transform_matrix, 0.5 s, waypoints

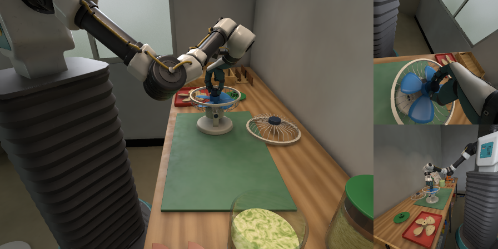R 441 -357 178, 0 0 -100, 22 98 0, 26, tips 15 26 124, 24 67 125, 6 67 125, -10 41 64, -21 39 58. Base. Camera -258 -802 490, 66 57 -49, 63 -77 -5
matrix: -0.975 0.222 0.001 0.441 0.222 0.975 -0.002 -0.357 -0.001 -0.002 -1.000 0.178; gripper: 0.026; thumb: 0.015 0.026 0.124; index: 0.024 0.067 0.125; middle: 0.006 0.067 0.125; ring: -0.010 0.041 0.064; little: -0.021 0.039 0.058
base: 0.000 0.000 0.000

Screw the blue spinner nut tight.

matrix: -0.485 0.875 0.000 0.439 0.875 0.485 -0.004 -0.357 -0.004 -0.002 -1.000 0.177; gripper: 0.010; thumb: 0.016 0.038 0.121; index: 0.023 0.059 0.123; middle: 0.006 0.060 0.123; ring: -0.010 0.041 0.059; little: -0.021 0.040 0.053
